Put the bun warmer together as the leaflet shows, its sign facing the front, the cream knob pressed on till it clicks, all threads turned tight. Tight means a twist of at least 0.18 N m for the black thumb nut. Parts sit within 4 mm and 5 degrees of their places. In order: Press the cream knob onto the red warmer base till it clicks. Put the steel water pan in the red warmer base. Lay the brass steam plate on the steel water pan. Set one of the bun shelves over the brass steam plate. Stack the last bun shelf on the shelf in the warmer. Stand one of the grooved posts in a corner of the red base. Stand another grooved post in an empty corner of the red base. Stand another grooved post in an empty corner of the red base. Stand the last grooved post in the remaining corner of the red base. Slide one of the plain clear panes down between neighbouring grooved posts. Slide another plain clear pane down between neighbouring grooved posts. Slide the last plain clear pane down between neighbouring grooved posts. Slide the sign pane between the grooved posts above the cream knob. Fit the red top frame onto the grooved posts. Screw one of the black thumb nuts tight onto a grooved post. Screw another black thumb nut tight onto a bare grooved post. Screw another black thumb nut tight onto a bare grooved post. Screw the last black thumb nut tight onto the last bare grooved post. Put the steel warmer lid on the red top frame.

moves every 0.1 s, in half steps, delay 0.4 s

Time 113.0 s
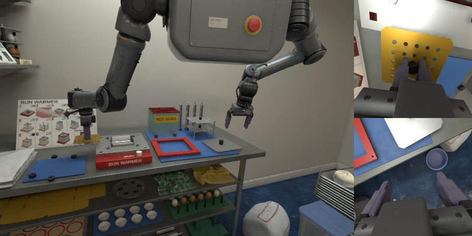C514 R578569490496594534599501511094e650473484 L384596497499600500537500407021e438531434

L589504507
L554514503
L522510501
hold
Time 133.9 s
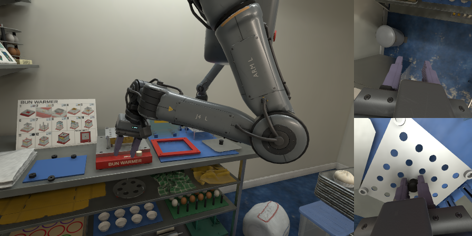C514 R545603591500600499410500544021e575472559 L458570395469594513590525537042e550530342

R441466397
R417468408498498501500
R405468421
R400468428e432512514
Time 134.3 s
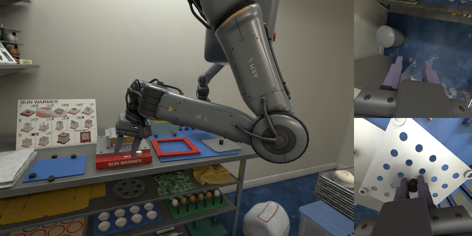C514 R545588581500600500410500544021e589463558 L458570395469594514590525537042e550530342

R395470432
R390470439
R391470443
R389468446500498500500
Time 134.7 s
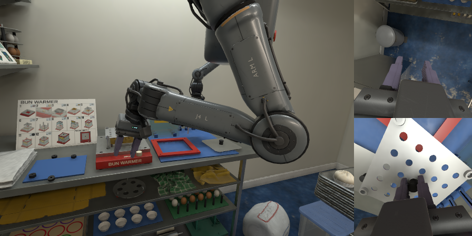C514 R528581560500600499410500543021e585463559 L458570395469594513590525537042e550530342

R387468447
R387470447498498501500e394504486
R388470449e392500477
R386470450e391498469
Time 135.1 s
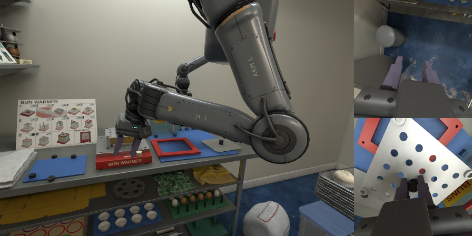C514 R505574546500600499410500543021e566466561 L458570395469594513590525537042e549529342

R386476450e391498460
R385482448
R386488445501498502500
R387494442
